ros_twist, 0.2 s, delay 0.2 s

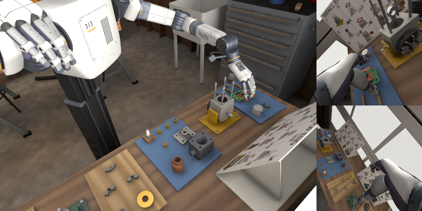R 292 -344 495, 0 0 -100, 100 0 0, 96, tips 15 -12 123, 21 106 124, 4 106 125, -13 107 122, -28 104 102. L 629 222 53, 1 -1 -100, -83 56 -1, 96, tips 16 8 125, 21 -105 124, 4 -106 126, -13 -107 122, -28 -104 102. Base. Camera 659 -577 668, -37 65 -67, 91 41 -10

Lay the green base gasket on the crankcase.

right_twist: {linear: {x: 0.000, y: 0.000, z: 0.000}, angular: {x: 0.00, y: 0.00, z: 0.00}}
right_gripper: {position: 0.096}
right_thumb: {thumb_x: 0.000, thumb_y: 0.000, thumb_z: 0.000}
right_index: {index_x: 0.000, index_y: 0.000, index_z: 0.000}
right_middle: {middle_x: 0.000, middle_y: 0.000, middle_z: 0.000}
right_ring: {ring_x: 0.000, ring_y: 0.000, ring_z: 0.000}
right_little: {little_x: 0.000, little_y: 0.000, little_z: 0.000}
left_twist: {linear: {x: 0.002, y: 0.001, z: -0.018}, angular: {x: 0.00, y: 0.00, z: -0.02}}
left_gripper: {position: 0.096}
left_thumb: {thumb_x: 0.002, thumb_y: -0.027, thumb_z: 0.002}
left_index: {index_x: 0.000, index_y: 0.000, index_z: 0.000}
left_middle: {middle_x: 0.000, middle_y: 0.000, middle_z: 0.000}
left_ring: {ring_x: 0.000, ring_y: 0.000, ring_z: 0.000}
left_little: {little_x: 0.000, little_y: 0.000, little_z: 0.000}
cmd_vel: {linear: {x: 0.000, y: 0.000}, angular: {z: 0.00}}
